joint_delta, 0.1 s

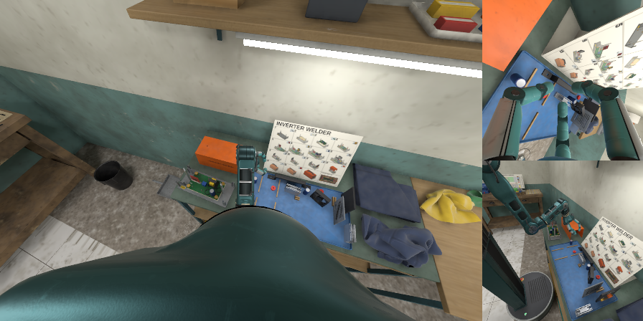R joints -10 12 108 3 -100 87, 519 -9 158, 41 -55 -73, -2 -81 59, 35, tips 0 -26 152, 22 13 152, -23 13 152. Torso joints 782. Base. Camera 98 13 843, 53 10 -84, 19 -98 0

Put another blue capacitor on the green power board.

R523498502526540626501t500500500i500500500m500500500
